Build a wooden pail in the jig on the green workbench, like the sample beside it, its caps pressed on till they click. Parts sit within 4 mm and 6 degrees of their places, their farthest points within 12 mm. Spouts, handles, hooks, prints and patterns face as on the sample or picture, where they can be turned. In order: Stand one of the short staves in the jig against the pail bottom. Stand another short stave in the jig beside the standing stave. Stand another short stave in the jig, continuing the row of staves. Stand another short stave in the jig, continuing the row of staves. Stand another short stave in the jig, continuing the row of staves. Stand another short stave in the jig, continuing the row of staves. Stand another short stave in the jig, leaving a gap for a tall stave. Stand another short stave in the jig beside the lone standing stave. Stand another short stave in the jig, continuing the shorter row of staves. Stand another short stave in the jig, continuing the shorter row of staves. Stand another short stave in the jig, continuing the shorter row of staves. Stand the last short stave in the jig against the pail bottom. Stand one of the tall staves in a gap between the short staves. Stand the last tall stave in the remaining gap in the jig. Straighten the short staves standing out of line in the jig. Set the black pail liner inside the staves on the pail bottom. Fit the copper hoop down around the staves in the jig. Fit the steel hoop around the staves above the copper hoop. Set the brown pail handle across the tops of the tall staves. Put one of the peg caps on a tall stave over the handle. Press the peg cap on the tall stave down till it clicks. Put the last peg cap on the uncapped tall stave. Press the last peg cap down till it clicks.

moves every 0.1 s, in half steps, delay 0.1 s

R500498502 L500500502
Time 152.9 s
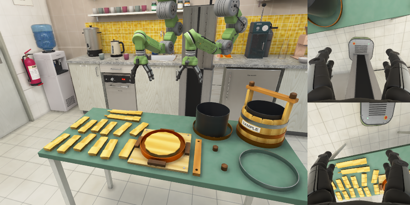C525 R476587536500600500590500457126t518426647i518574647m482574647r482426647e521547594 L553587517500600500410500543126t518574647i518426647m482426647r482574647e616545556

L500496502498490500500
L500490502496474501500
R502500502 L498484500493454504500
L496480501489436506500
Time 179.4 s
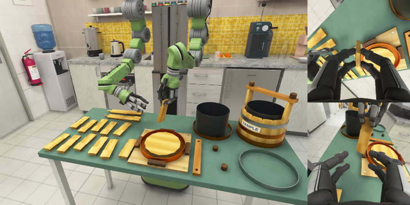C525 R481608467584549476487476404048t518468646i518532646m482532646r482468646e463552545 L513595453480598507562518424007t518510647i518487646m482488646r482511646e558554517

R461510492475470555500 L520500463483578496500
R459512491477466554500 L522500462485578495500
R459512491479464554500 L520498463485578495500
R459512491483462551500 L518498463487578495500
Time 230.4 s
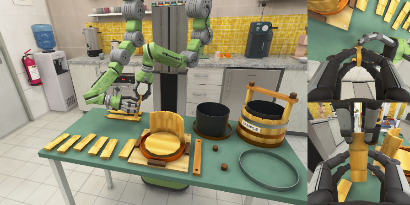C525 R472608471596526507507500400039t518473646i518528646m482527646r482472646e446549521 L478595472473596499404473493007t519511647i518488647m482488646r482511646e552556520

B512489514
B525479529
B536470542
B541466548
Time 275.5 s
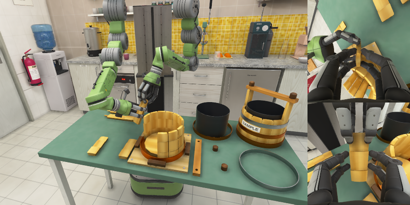C525 R478606452565550557566500425047t518469646i518532646m482531646r482469646e443542486 L485594457461587468566550556007t519512647i518489647m482489646r482512646e556565533

R480484484m500501500r500499500 L503498503
R467478472498500500500t500499500 L511498512
R457478464493498504500 L516498517
R455490463483494508500 L503498503503498497500
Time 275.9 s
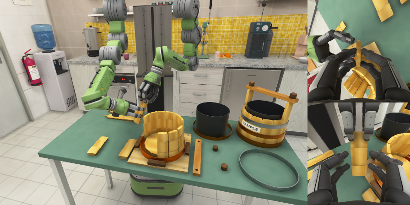C525 R474603448565550557566499425048t518468646i518532646m482532646r482468646e441539482 L486594458461587468566550556007t519512647i518489647m482489646r482512646e557565534

R455502461474490510500 L481500480507494494500
R449514454464486514500 L452500449511490494500
R439522448459484517500e494518501 L431500427514488491500m500513494r500487495
R431526448454480522500e495516507 L422496407518486488500
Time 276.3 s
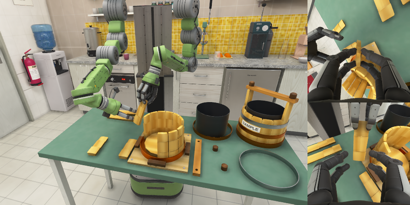C525 R463604439557564551571491430048t518468646i518532646m482532646r482468646e439539479 L483594454465589471565545561007t519512647i518489647m482489646r482512646e551566527

R428526450450474525500e500526516 L428494395520486487500e434494422
R426528463451472527500 L442494388517484486500e399462377
R427526475452470531500e503532524 L459496386519484484500e406454373
R426530492456470532500 L477494395515486486500
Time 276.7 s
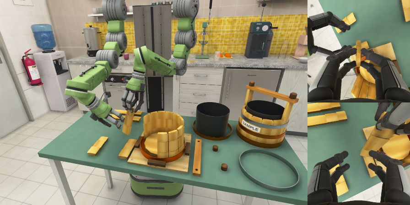C525 R447610428538586533584483449048t518468646i518532646m482533646r482468646e438545482 L468595433476595480561531573007t519512647i518489647m482489646r482512646e529562501

R428526498458470532500 L495494411510488492500
R438526506464472531500 L505498431507492494500
R450522505472476529500 L514498444507492494500
R464528506478482521500 L530500440508490490500
